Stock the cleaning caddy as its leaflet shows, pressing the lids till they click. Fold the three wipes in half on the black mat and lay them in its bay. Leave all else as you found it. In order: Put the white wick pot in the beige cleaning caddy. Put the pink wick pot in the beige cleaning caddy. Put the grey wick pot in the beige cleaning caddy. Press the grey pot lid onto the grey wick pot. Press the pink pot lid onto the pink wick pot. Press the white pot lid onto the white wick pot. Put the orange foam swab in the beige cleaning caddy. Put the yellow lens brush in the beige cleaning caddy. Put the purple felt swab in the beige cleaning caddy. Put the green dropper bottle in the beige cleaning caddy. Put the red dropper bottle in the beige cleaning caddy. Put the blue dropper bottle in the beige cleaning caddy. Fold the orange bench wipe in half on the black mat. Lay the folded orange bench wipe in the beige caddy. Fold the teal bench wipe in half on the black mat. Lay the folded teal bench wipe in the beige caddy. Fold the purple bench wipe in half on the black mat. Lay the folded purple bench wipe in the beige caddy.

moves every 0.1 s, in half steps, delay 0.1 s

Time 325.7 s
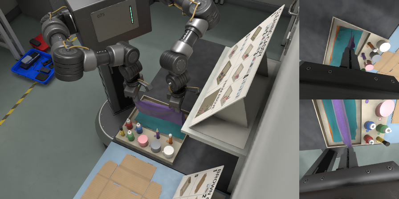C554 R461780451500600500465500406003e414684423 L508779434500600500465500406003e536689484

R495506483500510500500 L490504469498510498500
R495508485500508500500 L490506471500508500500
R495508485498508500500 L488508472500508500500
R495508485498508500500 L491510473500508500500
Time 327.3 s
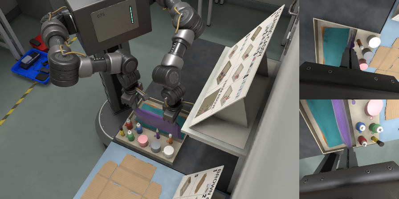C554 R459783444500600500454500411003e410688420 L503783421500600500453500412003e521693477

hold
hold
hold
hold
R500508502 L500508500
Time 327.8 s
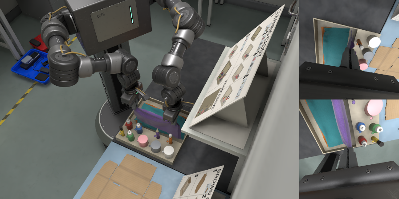C554 R459783444500600500454500411003e410688420 L503783421500600500453500412003e521693477

R500518502 L500518502
R503526504 L501526504
R503530506 L505530505
R507532513 L509532513
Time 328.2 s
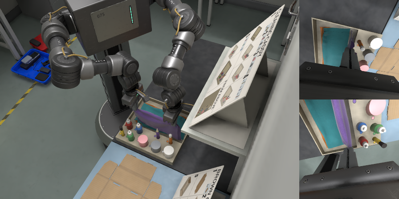C554 R459787445500600500454500411003e411690420 L503787421500600500453500412003e521695477

R510532522 L512532522
R516532528 L514532528
R516532530 L514532530
R516534530 L516532530
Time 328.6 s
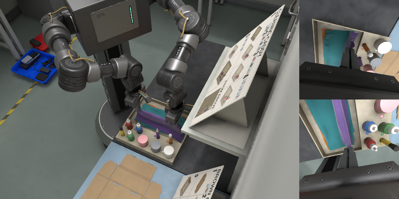C554 R462794449500600500454500411003e415695421 L506794426500600500453500412003e526699478

R516534528 L516532528e529512511
R514532528 L516532528e524512510
R514530528 L514532528e527512511
R514530528 L516530530
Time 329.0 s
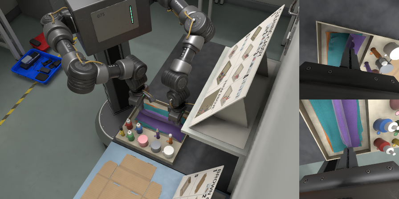C554 R465801455500600500454500411003e421701423 L509800431500600500453500412003e532702480

R516528528e527520513 L516528528
R516528528e530520517 L515528526
R514528528e527520515 L514528528
R514528528 L514528528
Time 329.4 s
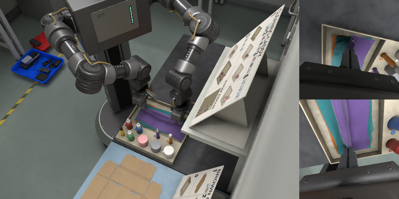C554 R468807461500600500454500411003e427706426 L512807437500600500453500412003e537705483

R513528526 L513528526
R512524522 L512524522
R510518518 L510518518
L506508511
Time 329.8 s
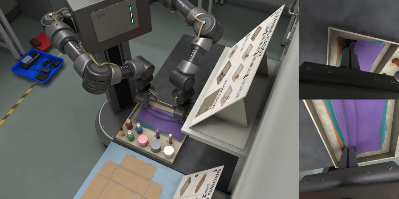C554 R470812465500600500454500411003e432711429 L515812442500600500453500412003e542708485

R501502504
L500500500
hold
hold
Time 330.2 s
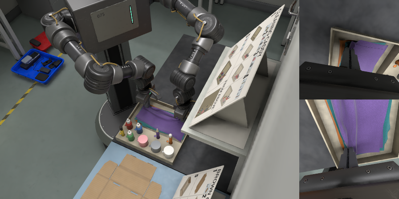C554 R471812466500600500454500411003e433712430 L515813443500600500453500412003e543709486

R501502504 L500500500500500500506
R503502507500500500510 L500500502500500500508
R504500509500500500506 L503498506
R506500509500500500509 L506498509500500500505
R506500509 L509496513
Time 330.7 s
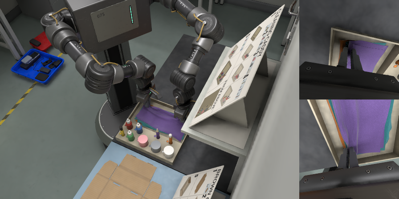C554 R471813467500600500454500411008e434712431 L515813444500600500453500412011e543709486

R506498511500500500506 L507496515
R507498513 L507496515
R507496513 L507496513
R504494509 L504494509
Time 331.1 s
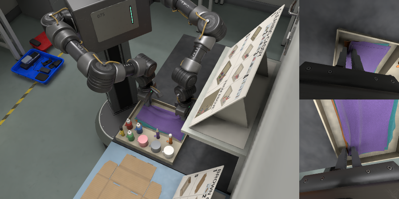C554 R473812470500600500454500411014e436712432 L517812446500600500453500412014e546708488

R503490506 L503490504
R500484502 L500484500
R498474500 L498478498
R495468495 L497470494
